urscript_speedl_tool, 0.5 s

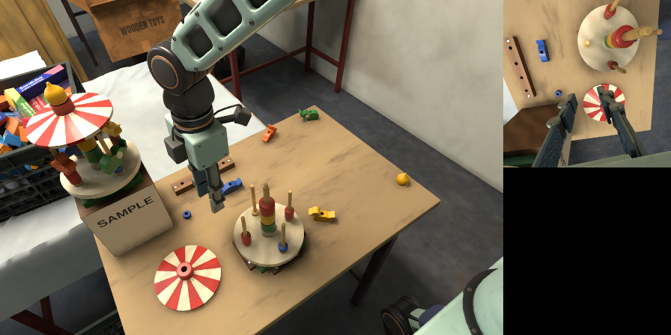R -118 489 368, -4 100 -4, 63 -1 -78, 41. Base. Camera 656, -5 75 66, 100 7 0

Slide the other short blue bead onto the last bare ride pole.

speedl(in_tool([-0.048, -0.173, 0.134, 0.02, -0.20, 0.19]), a=5)
rq_move(179)
set_base([0.000, 0.000, 0.000])
